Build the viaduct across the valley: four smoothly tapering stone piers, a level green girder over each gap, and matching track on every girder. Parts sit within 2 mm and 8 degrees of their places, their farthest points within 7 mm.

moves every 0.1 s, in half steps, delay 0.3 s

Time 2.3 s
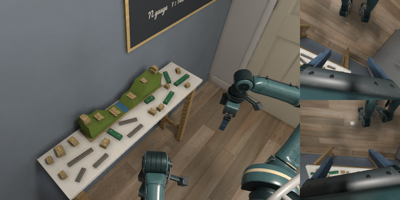C549 R581686385499600500457500410110e652647367 L503693312500600500458500409110e504649238

hold
R500494500 L500494500
R500480500e500482500 L500480500e500482500
R500464500e500464500 L500464500e500464500
R500454500e500456500 L500454500e500456500
R500450500e499456498 L500450500e503456501
R500456500e499458498 L500454500e503458501
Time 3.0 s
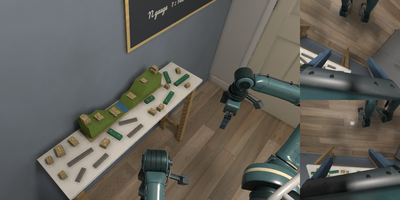C549 R581682385499600500457500410110e652646367 L503689312500600500458500409110e504647238

R500464500e500462500 L500462500e500462500
R500474500e504466502 L500474500e496466498
R500488500e504480502 Le496478498
hold
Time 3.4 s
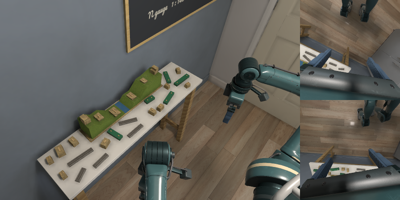C549 R581671385499600500457500410110e652634367 L503678312500600500458500409110e504636238

hold
hold
hold
hold
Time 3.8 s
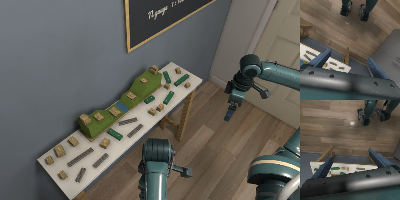C549 R581670385499600500457500410110e652632367 L503677312500600500458500409110e504633238

R501502502
R503504505497504502500
R508510509496506505500
R510516513492508507500e518530515
R512524516491510508500e519540521
R511530519489514509500e521548525
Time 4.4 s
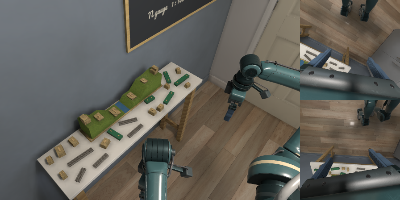C549 R581670385499600499456499410110e653632368 L503677312500600500458500409110e504633238

R508538518485514511500e520556527
R503544517484512512500e516566532
R495550515483512510500e509572536
R484556509482510508500e500574539
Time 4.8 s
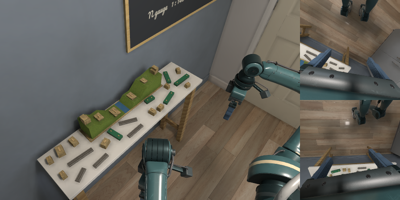C549 R583675389492599493450490414110e657641372 L503677312500600500458500409110e504633238

R474558503481506506500e492578542
R463558496482504505500e477574543
R452556488484500504500e468576544
R442552480485496502500e452568546
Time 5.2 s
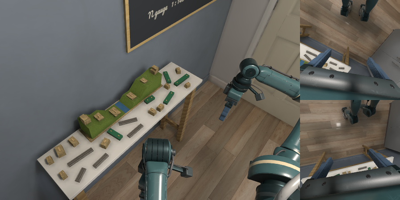C549 R582688392482596479444472422110e658660382 L503677312500600500458500409110e504633238

R435546471488494500500e441558546
R429538465494492497500e432544542
R429530460499488494500
R430524459503488494500e418520533 Le500500500
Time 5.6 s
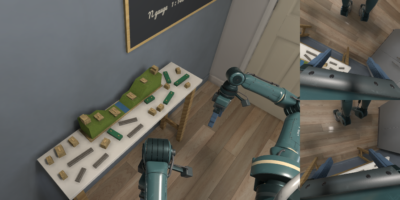C549 R572698390480592468445462426110e652672389 L503677312500600500458500409110e504633238

R432518458508488493500e418504526 Le500500500
R437508458512488493500e419490519
R445504460517488493500e422482513
R452502465519490494500e431474508
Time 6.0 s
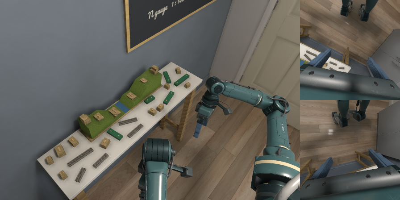C549 R557706381486592464449463423110e635680398 L503677312500600500458500409110e504633238

R459498473522492494500e436464502
R465496479522494494500e443460498
R469494483520496495500e451462496
R477494488520496498500e459466493
